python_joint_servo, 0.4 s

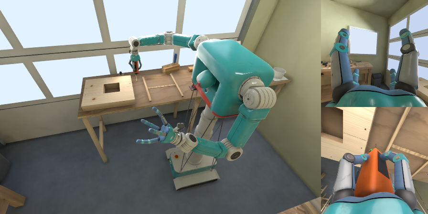R joints 47 71 -41 80 -99 89 41, 491 -493 234, 4 2 -100, -90 43 -3, 35, tips 0 -24 122, 25 0 121, 0 25 121, -23 0 122. L joints 5 11 3 117 -81 10 -121, 516 279 420, 83 -24 51, -55 -52 65, 126, tips 0 73 123, 73 0 123, 0 -73 123, -73 0 123. Torso joints 616. Base. Camera 564 667 910, -18 -69 -70, -97 23 3
right.servo_j([0.814, 1.234, -0.718, 1.397, -1.727, 1.558, 0.716])
right.gripper.move(0.035)
right.move_thumb(0.000, -0.024, 0.122)
right.move_index(0.025, 0.000, 0.121)
right.move_middle(0.000, 0.025, 0.121)
right.move_ring(-0.023, 0.000, 0.122)
left.servo_j([0.094, 0.192, 0.058, 2.041, -1.413, 0.179, -2.115])
left.gripper.move(0.126)
left.move_thumb(0.000, 0.073, 0.123)
left.move_index(0.073, 0.000, 0.123)
left.move_middle(0.000, -0.073, 0.123)
left.move_ring(-0.073, 0.000, 0.123)
torso.move(0.616)
base.move(0.000, 0.000, 0.000)

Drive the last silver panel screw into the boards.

right.servo_j([0.560, 1.491, -0.621, 1.582, -1.596, 1.441, 0.839])
right.gripper.move(0.020)
right.move_thumb(0.000, 0.007, 0.102)
right.move_index(-0.017, 0.000, 0.090)
right.move_middle(0.000, -0.017, 0.091)
right.move_ring(0.017, 0.000, 0.090)
left.servo_j([0.093, 0.189, 0.061, 2.040, -1.409, 0.183, -2.119])
base.move(0.000, 0.000, 0.001)
